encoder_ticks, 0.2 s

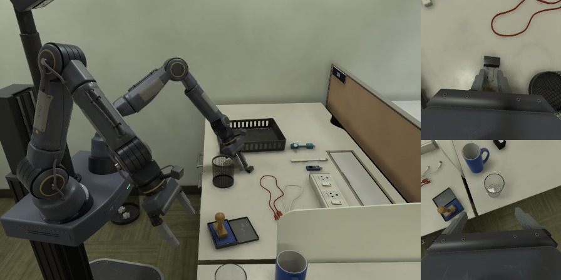R joints -58 36 -78 115 46 27 136, 496 -261 223, 50 -4 -87, -7 -100 0, 110. L joints 27 50 -6 86 43 19 87, 581 390 15, 50 -19 -85, -35 -94 0, 28. Torso joints 534. Camera 716 -872 796, -20 87 -45, 98 21 -3
1391,2453,1160,3355,2566,2350,3597,110,2357,2616,1981,3023,2535,2269,3035,28,534

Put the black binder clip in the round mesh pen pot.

1391,2453,1159,3354,2566,2351,3598,110,2358,2621,1981,3020,2535,2268,3034,0,534
